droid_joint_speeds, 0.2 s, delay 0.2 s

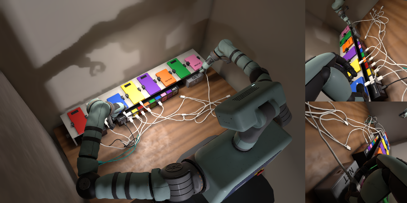R joints 46 51 -33 47 133 -93 -87, 543 -381 896, 29 5 -96, -11 99 1, 3, tips 15 28 90, 15 48 92, 6 38 52. L joints 48 67 -38 103 120 -77 -18, 472 228 1043, 9 2 -100, -26 97 0, 9, tips 15 -24 90, 14 -55 92, 5 -36 62. Torso joints 317. Base. Camera -86 446 2074, 44 -32 -84, -56 -83 2

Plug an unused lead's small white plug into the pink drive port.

[0.02, -0.02, 0.00, -0.05, 0.00, -0.01, -0.01, 1.00, 0.000, 0.000, 0.000, 0.000, 0.000, 0.000, 0.000, 0.000, 0.000, 0.00, 0.00, 0.00, -0.01, 0.00, 0.00, 0.00, 0.89, 0.000, 0.000, 0.000, 0.000, 0.000, 0.000, 0.000, 0.000, 0.000, 0.000, 0.000, 0.000, 0.00]
